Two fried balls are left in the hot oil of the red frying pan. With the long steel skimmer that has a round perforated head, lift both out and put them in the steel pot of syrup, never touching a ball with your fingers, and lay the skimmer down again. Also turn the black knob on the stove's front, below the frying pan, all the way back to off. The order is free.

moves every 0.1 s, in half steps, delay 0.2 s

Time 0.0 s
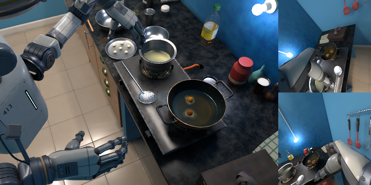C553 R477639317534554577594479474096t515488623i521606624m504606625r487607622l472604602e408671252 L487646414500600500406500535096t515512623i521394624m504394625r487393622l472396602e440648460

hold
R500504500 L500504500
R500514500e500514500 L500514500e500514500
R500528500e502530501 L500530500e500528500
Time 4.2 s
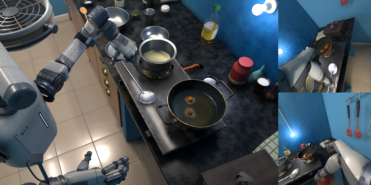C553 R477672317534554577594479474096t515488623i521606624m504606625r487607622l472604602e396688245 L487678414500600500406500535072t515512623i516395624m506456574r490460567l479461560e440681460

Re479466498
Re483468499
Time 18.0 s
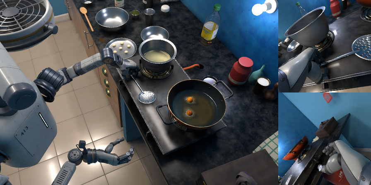C553 R487748362569515571571502430045t515517625i521577625m504577625r487577621l472579609e409739285 L491749460510598486419500441009t518471607i518437608m506457574r490460566l479461560e405731444

Lt499503500i500505500
Li500505500
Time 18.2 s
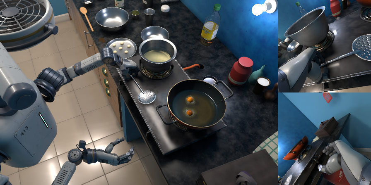C553 R487748362569515571571502430045t515517625i521577625m504577625r487577621l472579609e409739285 L491749460510598486419500441006t518469607i518439608m506457574r490460566l479461560e405731444

Li500505500
Lt500502500i501505500
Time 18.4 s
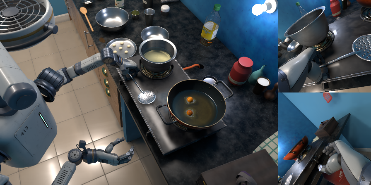C553 R487748362569515571571502430045t515517625i521577625m504577625r487577621l472579609e409739285 L491749460511598486419500441006t518470606i518441608m506457574r490460566l479461560e405731444

Li501505500
Lt500499500i500501500
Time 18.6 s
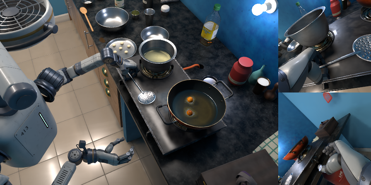C553 R487748362569515571571502430045t515517625i521577625m504577625r487577621l472579609e409739285 L491749460511598486420500441007t517472606i519444608m506457574r490460566l479461560e405731444

L498498499t501492497i501506496m500500498r500499498l500500499
L498490499t501485494i502511492m500500497r500500497l500500497
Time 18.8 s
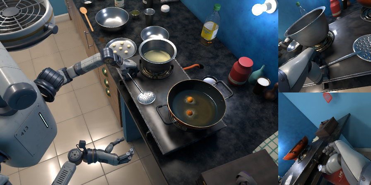C553 R487748362569515571571502430045t515517625i521577625m504577625r487577621l472579609e409739285 L491749460511598486420500441006t517472606i519447608m506457574r490460566l479461560e405731444

L500480500t502483492i503515490m500500497l501500497
L500462500t501489495i502512493m500500497r500500497
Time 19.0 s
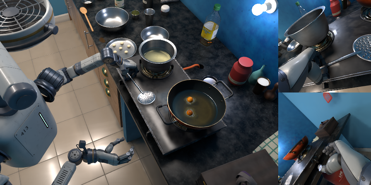C553 R487748362569516571571502430045t515517625i521577625m504577625r487577621l472579609e409739285 L491749460510598486419500441001t518468605i519447607m506457572r490460564l479461558e405730444

L498444499t500493497i501510495m500500497r500500497l501499497e512478522
L499424497t500495497i502509495m500500497
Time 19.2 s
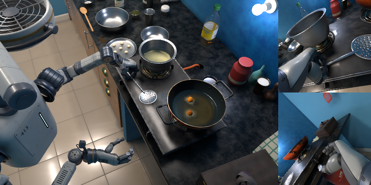C553 R487748362569516571571502430045t515517625i521577625m504577625r487577621l472579609e409739285 L491747460510598486420500441000t518467606i519447608m506457571r490460563l479461557e405730445

L503410499502502501500t500494496i501510493m500500497r500500497
L511400500t501492495i499512492m500500497r500499497l500500498
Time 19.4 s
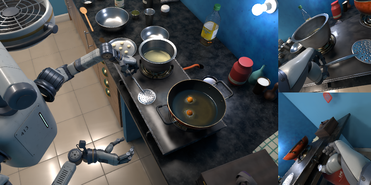C553 R487748362569515571571502430045t515517625i521577625m504577625r487577621l472579609e409739285 L491740459510598486419500441000t518466607i521447609m506457569r490460561l479460555e407728447

L517394501502502501500t502490493i498513491m500500497l500500498
L526396500502504501500t502489493i502515490m500500497r500499498l500500498
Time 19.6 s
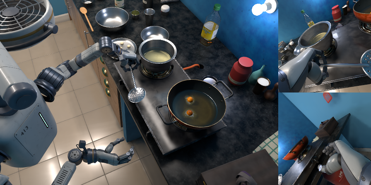C553 R487748362569515571571502430045t515517625i521577625m504577625r487577621l472579609e409739285 L491730459510599487419500441000t516466607i522447609m506456567r490460560l479460554e410724450

L532396500504504502500t501487492i504516488r499499498l500499498
L548412500505506504500t501486491i504517487m500499498
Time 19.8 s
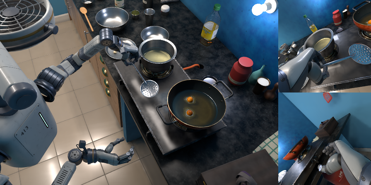C553 R487748362569515571571502430045t515517625i521577625m504577625r487577621l472579609e409739285 L494715459510599488418501442000t518466607i519446609m506456565r490459558l479460553e421715456

L564428498509508504500r500499499
L584446496513512505500r500498499l500499499
